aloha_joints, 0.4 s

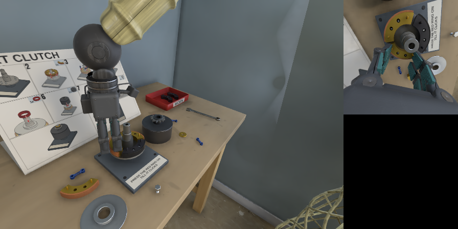R joints 124 14 11 80 -23 -47 -2, 880 -286 84, 0 0 -100, -22 98 0, 53. Torso joints 668. Camera 804 76 375, -20 -84 -50, -98 18 10
[2.163, 0.245, 0.189, 1.394, -0.408, -0.823, -0.028, 0.48, 0.668]

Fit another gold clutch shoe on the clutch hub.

[2.163, 0.245, 0.189, 1.395, -0.407, -0.823, -0.028, 0.61, 0.668]
